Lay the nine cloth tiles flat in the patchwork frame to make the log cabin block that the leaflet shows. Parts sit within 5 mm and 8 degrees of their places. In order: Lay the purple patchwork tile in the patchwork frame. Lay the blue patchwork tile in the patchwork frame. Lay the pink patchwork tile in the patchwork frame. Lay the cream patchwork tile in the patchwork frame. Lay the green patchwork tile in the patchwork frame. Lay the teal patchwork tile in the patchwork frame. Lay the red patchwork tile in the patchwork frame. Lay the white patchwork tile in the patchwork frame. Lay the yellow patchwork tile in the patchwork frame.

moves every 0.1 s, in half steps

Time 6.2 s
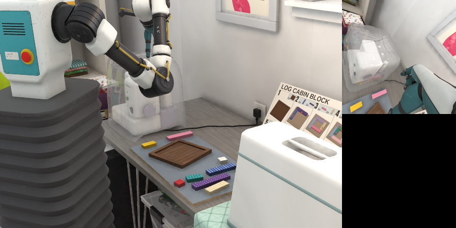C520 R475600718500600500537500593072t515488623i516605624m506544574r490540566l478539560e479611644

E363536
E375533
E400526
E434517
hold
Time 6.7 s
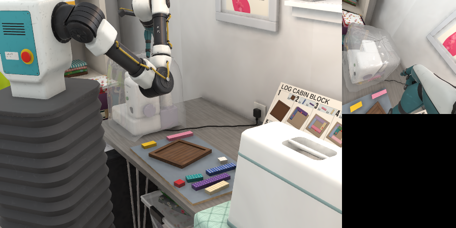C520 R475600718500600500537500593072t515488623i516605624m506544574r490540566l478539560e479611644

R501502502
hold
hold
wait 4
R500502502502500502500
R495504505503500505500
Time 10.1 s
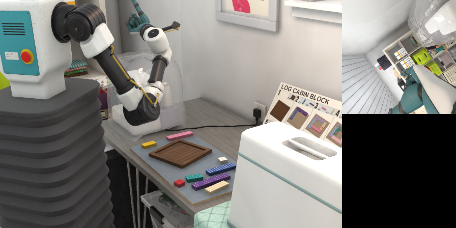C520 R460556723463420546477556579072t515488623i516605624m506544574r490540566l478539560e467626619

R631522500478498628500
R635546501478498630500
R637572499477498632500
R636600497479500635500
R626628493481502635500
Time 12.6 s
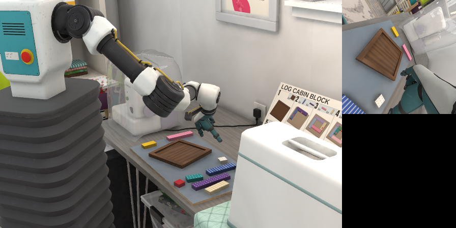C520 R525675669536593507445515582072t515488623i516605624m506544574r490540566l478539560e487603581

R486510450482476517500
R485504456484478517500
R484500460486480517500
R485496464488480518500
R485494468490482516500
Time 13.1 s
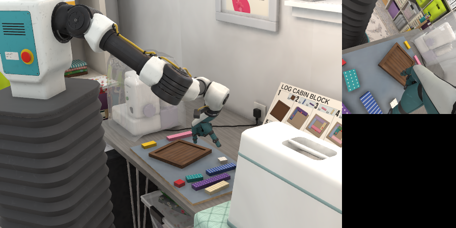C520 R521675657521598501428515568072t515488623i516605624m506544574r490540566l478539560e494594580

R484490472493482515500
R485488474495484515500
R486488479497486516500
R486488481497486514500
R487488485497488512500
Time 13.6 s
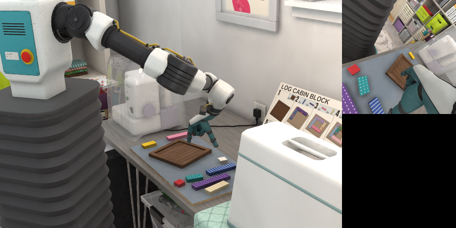C520 R517672651509600500418508557072t515488623i516605624m506544574r490540566l478539560e498586580

R488488487497488512500
R490488490500490510500
R492490492500492508500
R493492492498494508500
R495494497499496506500
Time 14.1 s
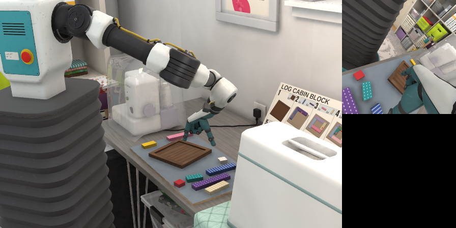C520 R514669648502600500414502551072t515488623i516605624m506544574r490540566l478539560e500582580

R496494499501496504500
R498498500
R500500500500498502500
hold
hold
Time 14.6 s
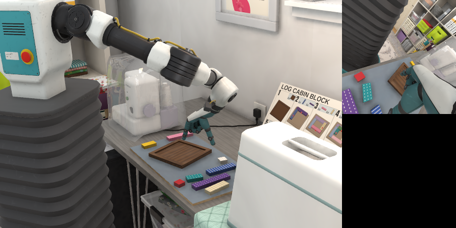C520 R513668648500600500413500550072t515488623i516605624m506544574r490540566l478539560e501581580

hold
hold
R500504502
R501506504
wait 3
R503510497500504500500t500504501i500496501
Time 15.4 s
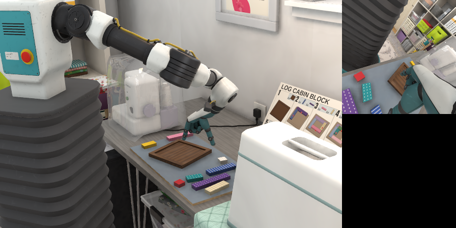C520 R514668648500600500413500550072t515488623i516605624m506544574r490540566l478539560e500582580

R506516489500510500500t500512501i500489501
R508524481500514500500t500511501i500488501
R511528480500518500500t500513500i500486500
R511534476500520500500t500512500i500487500
R514538472500522500500t500513500i500487500
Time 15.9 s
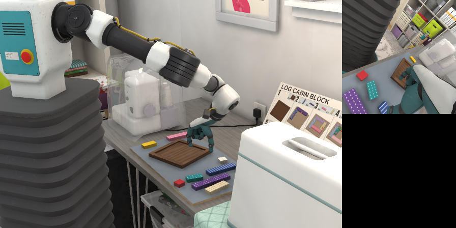C520 R515673643500600500420500560046t515504624i516587625m506544574r490540566l478539560e500581578

R515540470500522500500t500514500i500487500
R515540469500524500500t500512500i500495500
R515538470500524500500i500495500
R513538470500524500500t500502500i500496500
R512536472500522500500t500502500
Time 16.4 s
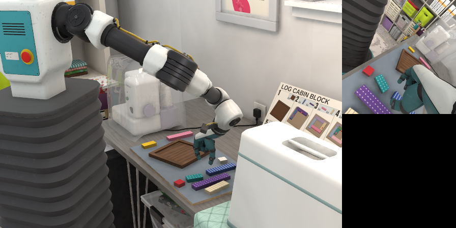C520 R519682635500600500434499575025t515520624i516575625m506544574r490540566l478539560e498583576

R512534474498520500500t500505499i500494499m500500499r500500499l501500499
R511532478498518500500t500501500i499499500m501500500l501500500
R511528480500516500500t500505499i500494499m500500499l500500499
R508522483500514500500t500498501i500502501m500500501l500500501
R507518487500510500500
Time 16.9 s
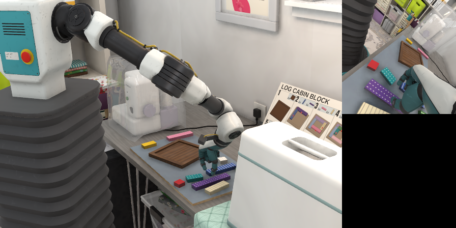C520 R521689629499600500446500584018t515523624i516570625m506543573r490540566l479539559e495586574

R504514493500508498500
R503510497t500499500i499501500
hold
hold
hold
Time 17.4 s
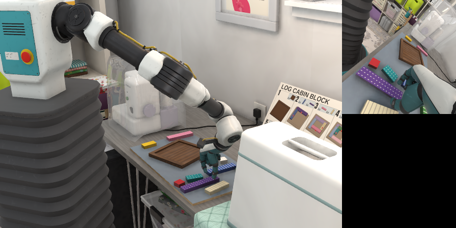C520 R522691628500600501449500586023t515520625i515573626m506543574r490540566l479539560e494587573

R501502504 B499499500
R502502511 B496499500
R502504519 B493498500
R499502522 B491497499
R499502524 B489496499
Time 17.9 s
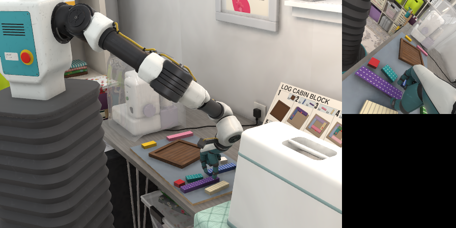C520 R522691628500600500449500586023t515520625i515573626m506543574r490540566l479539560e493589572

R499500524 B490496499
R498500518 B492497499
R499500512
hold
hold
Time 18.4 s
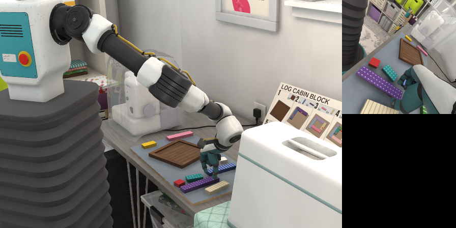C520 R522691628500600501449500586023t515520625i515573626m506543574r490540566l479539560e492591569

hold
hold
R491502496
R481502492
R467502485
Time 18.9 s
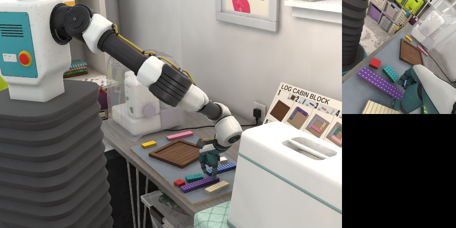C520 R521691627500600500449500586023t515520625i515573626m506543574r490540566l479539560e493590568

R456504478
R459504481500498500500
R470504485
R485508495
R494514499
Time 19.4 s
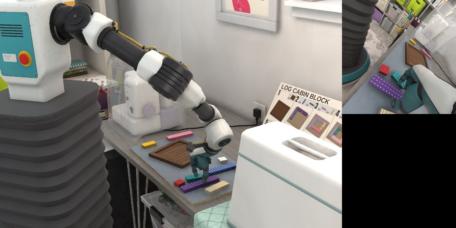C520 R513692623500600501449500586023t515520625i515573626m506543574r490540566l479539560e493585564

R500518502
R500520502
R500520502
R498518502
R498512500
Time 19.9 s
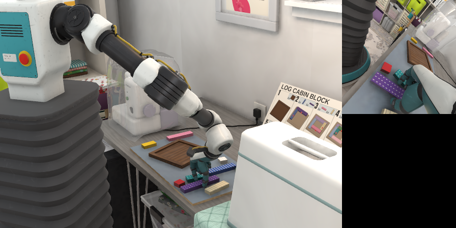C520 R513696623500600501449500586023t515520625i515573626m506543574r490540566l479539560e489591565

R500508500
hold
R500502500
hold
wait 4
R496500501
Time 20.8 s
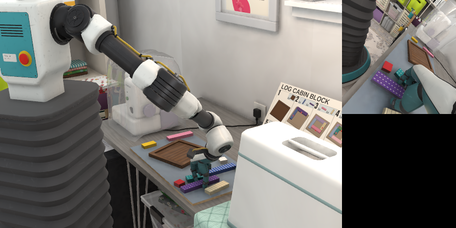C520 R513697623500600501449500586023t515520625i515573626m506543574r490540566l479539560e489592565

hold
hold
hold
Rt500506500i500494500
hold
Rt500506500i500494500
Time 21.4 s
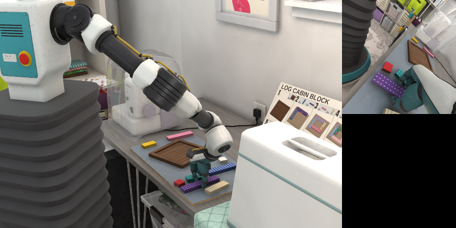C520 R513697623500600501449500586016t515525625i515569626m506543574r490540566l479539560e489592564

Rt500505500i500494500
Rt500502499i500497499
Rt500506498i501493498m500500499l500500499
Rt501510497i502489497m500500497r500500497l501500497
Rt501512497i502489497
R500498500m500500497r500500497
R500490500i501489497m500500497r500500497l501500497
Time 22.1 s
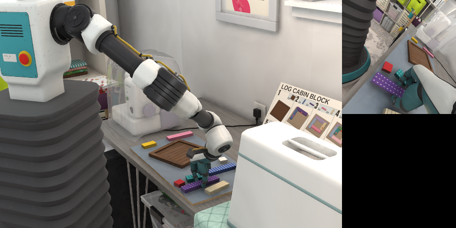C520 R513697623500600501449500586013t515527624i516566625m506544571r490540563l479539557e489592564

R499476504m500500497
R499460516500506500500m500500497r500500497
R496450530500514500500m500500497r500501497l500500498
R492458554500526500500
R488474573498534500500m500500497r500501497l500501498
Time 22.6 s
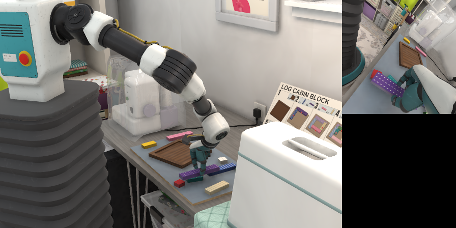C520 R513687630500600500460500591013t515527624i515566625m506544567r490540559l479539553e496580565

R488488581500538500500
R488494581502538500500m500500497r500501498l500501498
R491498578502536500500
R490502582500538500500
R490502592500542498500m500501499r499502499l500501499
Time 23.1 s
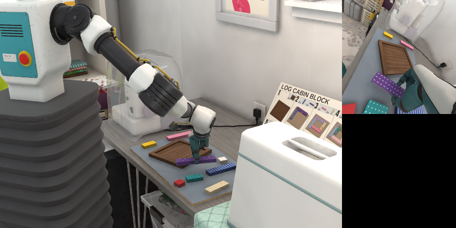C520 R510686650500600500491500600013t515527624i515566625m506544563r490541556l478540551e486595563

R488502602500548498500
R488502614500554498500
R486502622500558500500
R484502630498562500500
R484504632498562500500
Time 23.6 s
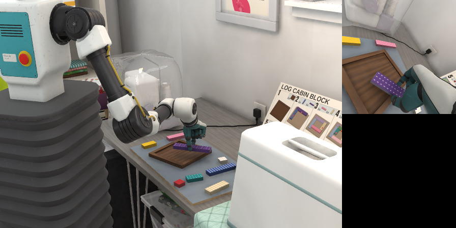C520 R508686679499600500538500592014t515527624i515566625m506545563r490543556l478541551e462625584

R484508621498556498500
R485514605498550498500
R487518579498538500500
R491518553500524500500
R494512527500512498500
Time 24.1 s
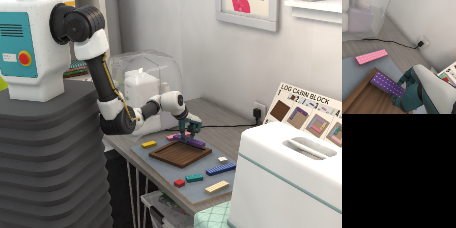C520 R506689700500600500566500575014t515527624i515566625m506545563r490543556l478541551e447633614

hold
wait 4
R498502500
hold
hold
R500504498500502502500
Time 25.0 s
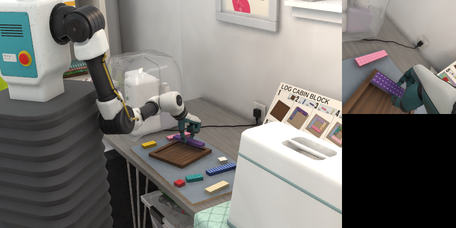C520 R505689700500600500567500574014t515527624i515566625m506545563r490543556l478541551e446633615

R500508498502502502500
R500508498503502503500
R498510498503500503500
R498512500503500503500
R498514500503500503500
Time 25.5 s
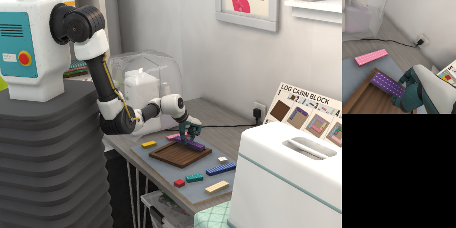C520 R505691700497600503568500573014t515527624i515566625m506545563r490543556l478541551e447633614

R500512500
R500510500
R500506500
R500504498
R500502498498500498500
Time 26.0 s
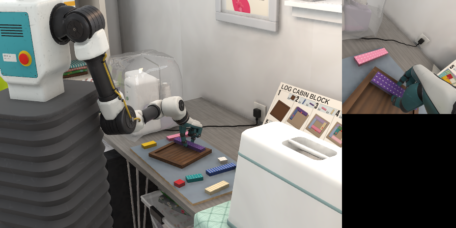C520 R506693699497600503568500573014t515527624i515566625m506545563r490543556l478541551e447632614

R498502500497500497500
R495504503495500495500
R497504503495500495500
R499504504
R501502504
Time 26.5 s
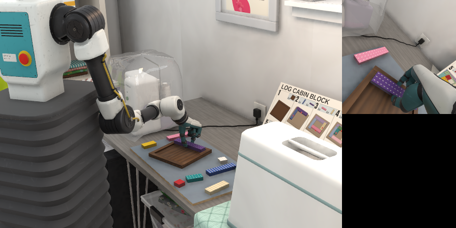C520 R506693700500600500568500573014t515527624i515566625m506545563r490543556l478541551e446633616

hold
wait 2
Rt501506499i501495499
Rt500501500i500499500
Rt500498500i500502500
Rt500496500i500504500
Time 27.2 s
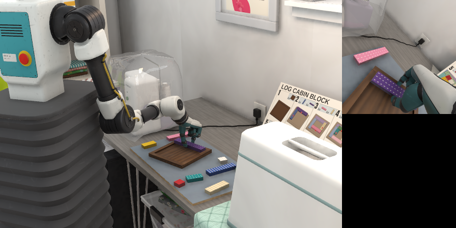C520 R506693700500600500568500573017t515525624i515568625m506545563r490543556l478541551e446632616

Rt500496500i500504500
Ri500504500m500500501
Rt500498500m500499505r500499502l500499501
Rm500499506r500498506l501498505
Rm500500506r500498505l500499504
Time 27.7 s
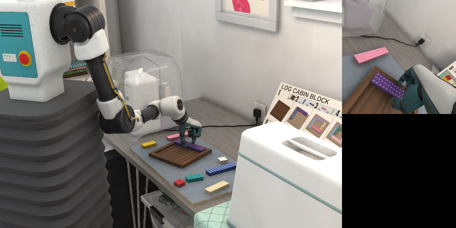C520 R506693700500600500568500573022t515521624i515572625m506544568r490541559l478540553e446632616

Rm500500506r500498504l501499506
R500494500m500500505r501498504
R500484500m500499503l501499504
R501472494500496500500m500500502r500500502
R505464487500492500500r500501501
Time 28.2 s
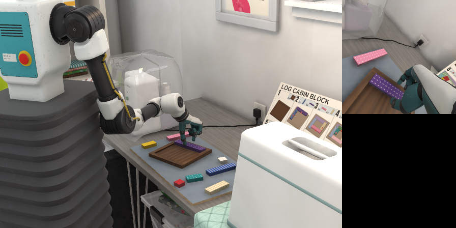C520 R506690700500600500568500574022t515521624i515573625m507543573r491539564l479539559e447632615

R514468472500482500500r500501501
R524484456500470500500r500501501
R534498440498458500500r500500501
R541502425500448500500
R544500418500442500500
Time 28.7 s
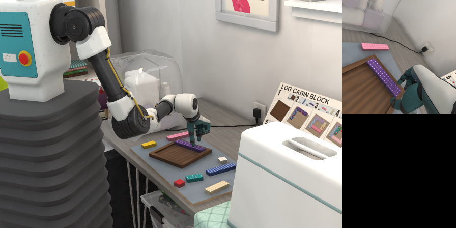C520 R513686688501600500544500590022t515521624i515573625m507543574r491540565l479539559e459629600

R545500416500442500500
R545500416500442502500
R545502416500442502500
R547504414500442502500
R547506414500442500500
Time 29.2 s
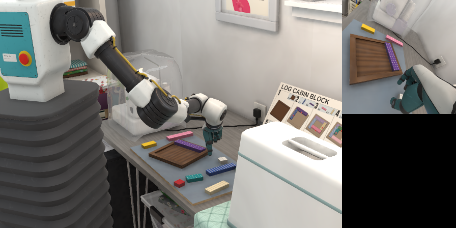C520 R525687664501600499490501599022t515521624i515573625m507543574r491540566l479539559e482612583

R544510421502446500500
R540516431502452502500
R530520447500462502500
R521518461500472500500
R509512477500482500500
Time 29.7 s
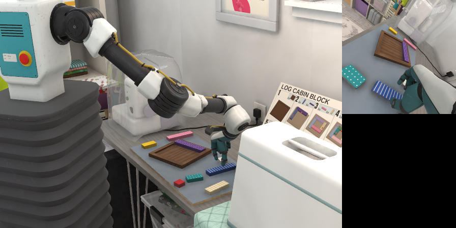C520 R533690650500600501457500590022t515521624i515573625m507543574r491540566l479539559e490606587

R504506491
hold
hold
hold
R502512502
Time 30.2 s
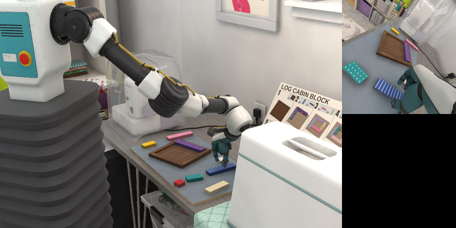C520 R534691649500600500456500590022t515521624i515573625m507543574r491540566l479539559e490606588

R501524504
R499528504
R500522502
R500518502
R498518500
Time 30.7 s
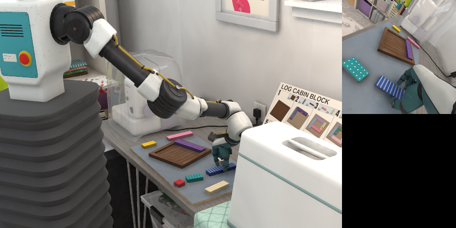C520 R534696650500600500456500590022t515521624i515573625m507543574r491540566l479539559e489609594

hold
R498506500
R498502502
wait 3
Rt500505500i500495500
hold
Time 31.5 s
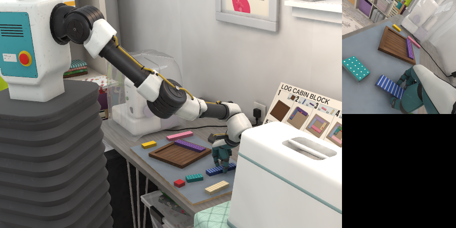C520 R534697650500600500456500590021t515522624i515572625m507543574r491540566l479539559e488609595

Ri500495500
Rt500504500i500495500
Rt500501500i500495500
Rt500502499i500497499
Rt500506498i501493498m500500498r499501499l500501499
Rt501512497i502490497m500500497r500500497l501500497
